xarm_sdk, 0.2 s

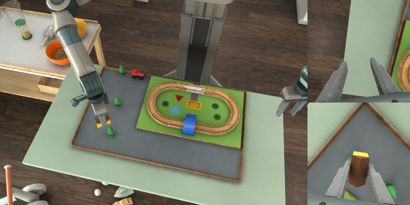R 622 -351 130, 1 0 -100, -83 -56 0, 37. L 443 420 168, 0 0 -100, 29 -96 0, 52. Base. Camera 1173 9 1203, -53 -12 -84, -22 98 -1
right.set_servo_cartesian([621.8, -351.3, 129.6, -179.8, -0.3, -55.8])
right.set_gripper_position(245)
left.set_servo_cartesian([443.5, 419.6, 167.7, 179.9, 0.0, 16.9])
left.set_gripper_position(346)
base.move(0.0, 0.0, 0.0)

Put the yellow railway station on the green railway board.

right.set_servo_cartesian([580.2, -278.6, 128.7, -179.7, 0.1, -62.3])
right.set_gripper_position(207)
left.set_servo_cartesian([443.7, 419.7, 167.6, 179.9, 0.0, 16.9])
